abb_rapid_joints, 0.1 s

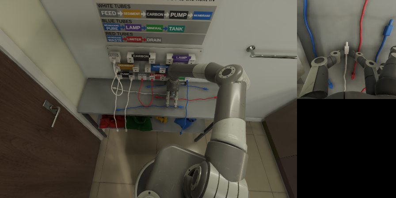R joints 3 84 44 73 128 -59 58, 643 245 804, 1 -2 -100, -95 -31 -1, 11, tips 0 -18 176, 30 125 157, 0 16 179, -30 121 160. Torso joints 926. Base. Head 22 60. Camera 1 181 1778, 47 19 -86, 37 -93 0
MoveAbsJ [3.2,84.0,44.4,73.3,127.7,-58.6,57.6], vmax, fine, tool0;
g_MoveTo 11.1;
Set_thumb [0.0,-18.4,176.1];
Set_index [30.3,125.0,156.6];
Set_middle [0.0,15.9,178.5];
Set_ring [-30.3,121.3,160.1];
Set_torso [925.5];
Set_base [0.0,0.0,0.0];
Set_head [21.9,59.8];

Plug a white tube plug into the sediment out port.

MoveAbsJ [2.9,84.1,44.1,72.9,128.4,-59.9,57.5], vmax, fine, tool0;
g_MoveTo 0.0;
Set_thumb [0.0,-9.5,172.2];
Set_index [30.3,121.5,159.6];
Set_middle [0.0,2.0,172.1];
Set_ring [-30.3,122.3,158.6];
Set_base [-0.1,0.0,0.0];
